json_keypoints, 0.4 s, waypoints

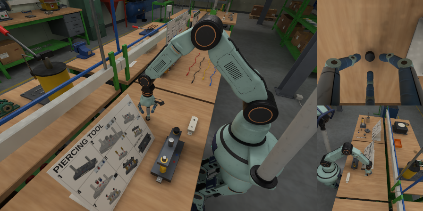R 503 -4 51, 0 0 -100, 53 85 0, 51, tips 0 -34 146, 29 17 146, -29 17 146. Base. Camera 219 599 704, 25 -71 -66, -93 -37 4
{"arm": {"points": [502.5, -4.1, 170.6, 483.8, -34.4, 50.5, 521.4, 26.3, 50.6], "thumb": [0.0, -33.8, 146.4], "index": [28.8, 16.5, 146.3], "middle": [-29.4, 17.0, 146.4]}, "base": [0.0, 0.0, 0.000]}

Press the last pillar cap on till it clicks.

{"arm": {"points": [501.8, -5.0, 153.6, 487.1, -29.1, 33.5, 517.1, 19.3, 33.6], "thumb": [0.0, -26.8, 144.4], "index": [20.8, 11.5, 143.3], "middle": [-20.4, 12.0, 143.4]}, "base": [0.0, 0.1, 0.000]}
